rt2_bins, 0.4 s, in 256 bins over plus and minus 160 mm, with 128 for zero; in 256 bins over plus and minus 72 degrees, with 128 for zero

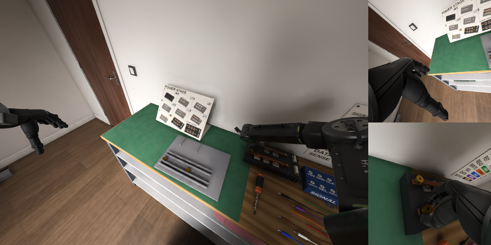R 518 -450 83, -2 0 -100, 17 -99 0, 23, tips 11 21 104, 20 57 106, 5 57 105, -8 35 48, -18 35 43. L 425 332 404, 0 0 -100, -100 0 0, 81, tips 13 10 103, 18 -89 104, 3 -90 105, -11 -90 102, -24 -88 86. Base. Camera 138 -10 664, 75 -10 -65, -13 -99 0

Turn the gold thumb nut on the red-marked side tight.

0 128 128 128 128 128 210 176 129 128 128 128 128 128 128 128 128 128 127 131 128 127 132 128 127 128 128 128 128 0 128 128 128 128 128 128 128 128 128 128 128 128 128 128 128 128 128 128
